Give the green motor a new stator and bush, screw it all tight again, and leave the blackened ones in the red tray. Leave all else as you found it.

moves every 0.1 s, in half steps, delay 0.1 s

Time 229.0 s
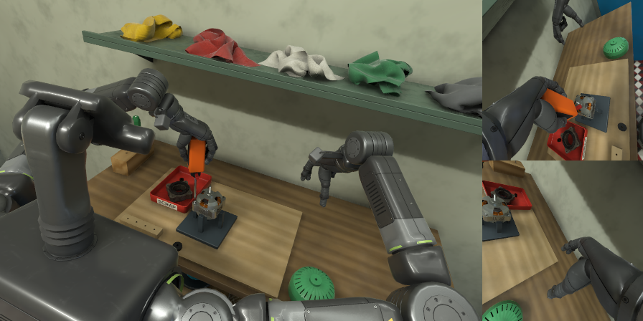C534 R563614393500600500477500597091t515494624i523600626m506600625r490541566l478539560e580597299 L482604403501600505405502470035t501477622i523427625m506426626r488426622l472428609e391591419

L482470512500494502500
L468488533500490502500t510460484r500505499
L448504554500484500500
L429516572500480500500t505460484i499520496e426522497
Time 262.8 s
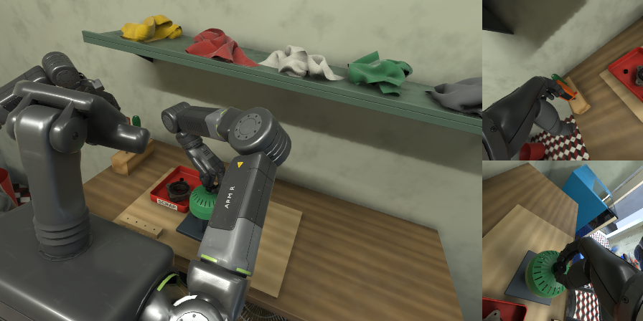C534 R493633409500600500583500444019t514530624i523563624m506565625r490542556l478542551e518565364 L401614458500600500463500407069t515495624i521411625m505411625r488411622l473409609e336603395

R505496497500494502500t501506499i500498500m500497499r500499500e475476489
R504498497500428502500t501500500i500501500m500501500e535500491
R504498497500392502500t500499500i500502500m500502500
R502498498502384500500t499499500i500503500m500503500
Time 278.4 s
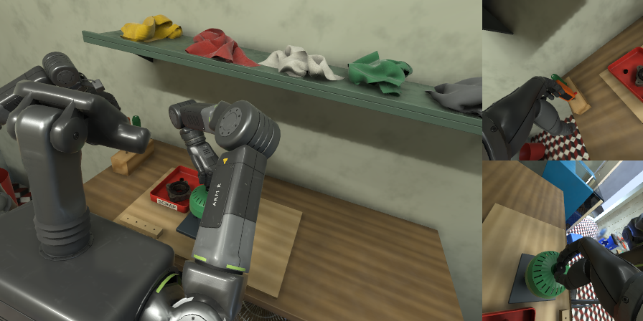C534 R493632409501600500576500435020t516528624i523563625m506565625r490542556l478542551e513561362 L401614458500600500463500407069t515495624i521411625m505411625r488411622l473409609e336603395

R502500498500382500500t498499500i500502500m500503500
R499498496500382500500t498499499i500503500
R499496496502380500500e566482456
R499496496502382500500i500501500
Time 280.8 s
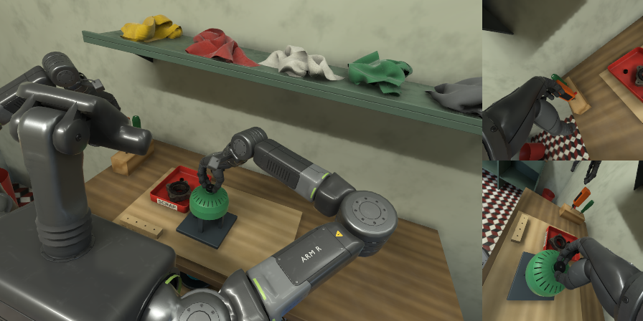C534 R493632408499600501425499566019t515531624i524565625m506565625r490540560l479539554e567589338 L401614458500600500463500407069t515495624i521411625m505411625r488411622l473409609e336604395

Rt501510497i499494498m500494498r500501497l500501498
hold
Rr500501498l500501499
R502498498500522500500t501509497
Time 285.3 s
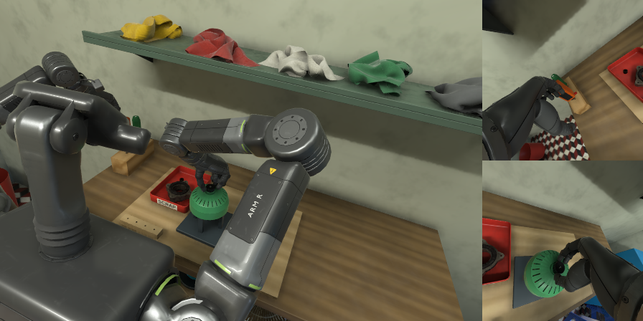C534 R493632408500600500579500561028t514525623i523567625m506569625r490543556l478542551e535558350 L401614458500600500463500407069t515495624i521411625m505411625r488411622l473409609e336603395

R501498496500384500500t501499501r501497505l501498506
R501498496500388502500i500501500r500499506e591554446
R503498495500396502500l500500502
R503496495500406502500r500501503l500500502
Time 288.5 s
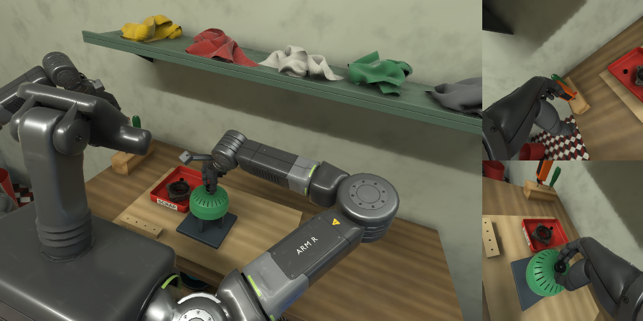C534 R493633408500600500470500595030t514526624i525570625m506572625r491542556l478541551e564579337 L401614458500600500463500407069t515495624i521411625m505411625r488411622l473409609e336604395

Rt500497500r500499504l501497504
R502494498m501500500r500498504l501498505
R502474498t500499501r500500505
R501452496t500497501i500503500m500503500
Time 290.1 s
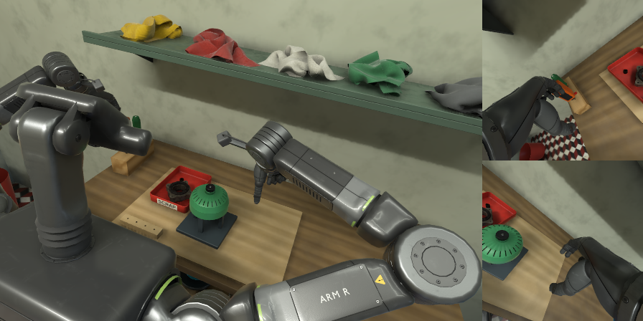C534 R528614388500600500537500593069t515504624i524589625m506589625r490540566l478539560e573575307 L401614458500600500463500407069t515495624i521411625m505411625r488411622l473409609e336604395

hold
hold
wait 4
R500498500
hold
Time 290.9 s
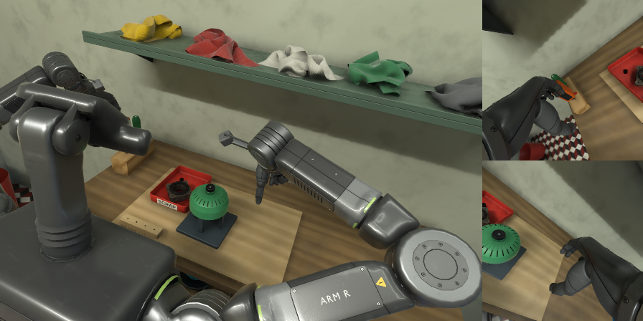C534 R529614387500600500538500593069t515504624i524589625m506589625r490540566l478539560e573576306 L401614458500600500463500407069t515495624i521411625m505411625r488411622l473409609e336604395

R500498498
hold
hold
hold
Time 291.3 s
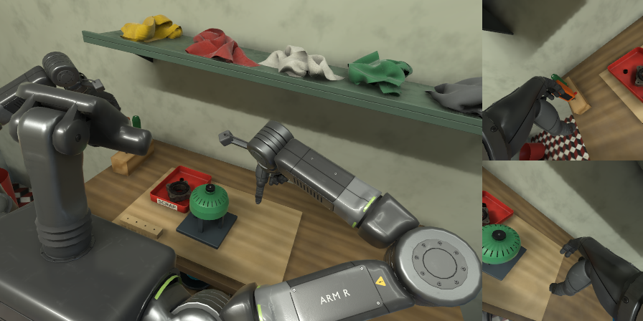C534 R529614388500600500538500593069t515504624i524589625m506589625r490540566l478539560e573576306 L401614458500600500463500407069t515495624i521411625m505411625r488411622l473409609e336604395

hold
hold
hold
hold
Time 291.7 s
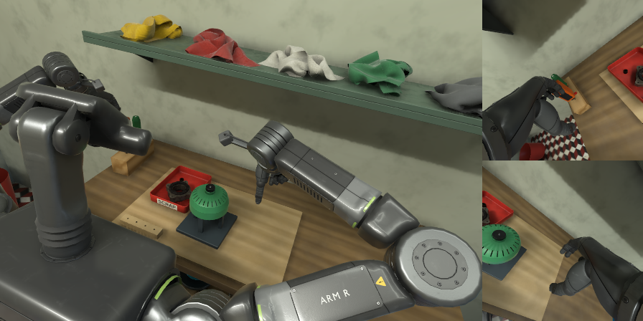C534 R529614388500600500538500593069t515504624i524589625m506589625r490540566l478539560e573576306 L401614458500600500463500407069t515495624i521411625m505411625r488411622l473409609e336604395

done
